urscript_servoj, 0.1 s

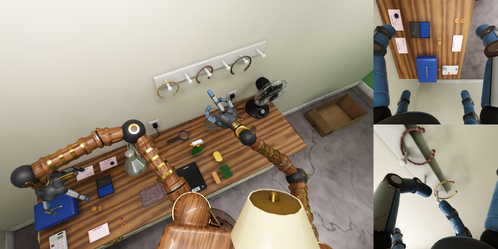R joints 6 63 -60 112 24 -51 -68, 664 340 1446, 53 85 -7, -83 50 -27, 28, tips 0 -24 162, 146 0 158, 0 23 163, -146 0 158. L joints 54 112 81 91 -112 -98 -58, -33 849 1378, 0 0 -100, 0 -100 0, 195, tips 0 110 179, 110 0 179, 0 -110 179, -110 0 179. Torso joints 444. Camera 23 233 2357, 44 18 -88, 36 -93 -1
servoj([0.1067, 1.1039, -1.0551, 1.9577, 0.4228, -0.8899, -1.1912]) # right
rq_move(219) # right
set_thumb([0.000, -0.024, 0.162]) # right
set_index([0.146, 0.000, 0.158]) # right
set_middle([0.000, 0.023, 0.163]) # right
set_ring([-0.146, 0.000, 0.158]) # right
servoj([0.9431, 1.9489, 1.4201, 1.5942, -1.9541, -1.7028, -1.0206]) # left
rq_move(0) # left
set_thumb([0.000, 0.110, 0.179]) # left
set_index([0.110, 0.000, 0.179]) # left
set_middle([0.000, -0.110, 0.179]) # left
set_ring([-0.110, 0.000, 0.179]) # left
set_torso([0.444])

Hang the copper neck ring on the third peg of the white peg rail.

servoj([0.1147, 1.1042, -1.0578, 1.9693, 0.4325, -0.8949, -1.1936]) # right
rq_move(218) # right
set_middle([0.000, 0.024, 0.163]) # right
set_ring([-0.145, 0.000, 0.159]) # right
servoj([0.9424, 1.9481, 1.4203, 1.5938, -1.9532, -1.7020, -1.0195]) # left
